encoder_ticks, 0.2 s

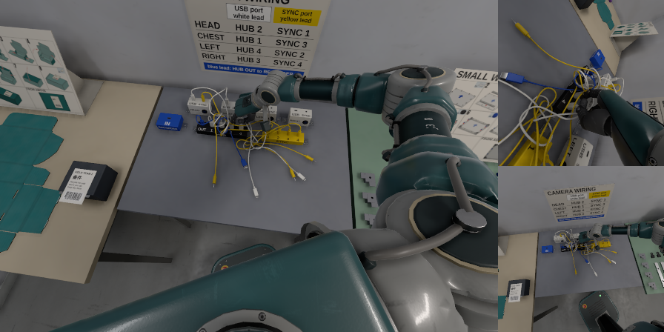R joints 62 47 -93 84 69 -34 -27, 576 -178 78, 18 -27 -95, 43 89 -17, 0, tips 33 78 94, 29 109 121, 5 40 64, -10 37 59, -22 37 55. Torso joints 842. Base. Head -18 65. Camera 110 -23 740, 39 -13 -91, -31 -95 0
2757,2578,986,3000,2836,1659,1737,0,33,78,94,29,109,121,5,40,64,-10,37,59,-22,37,55,842,0,0,2048,1842,2793

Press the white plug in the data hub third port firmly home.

2771,2580,985,3016,2817,1627,1758,0,33,78,94,30,103,123,5,40,64,-10,37,59,-22,37,55,842,0,0,2048,1842,2793
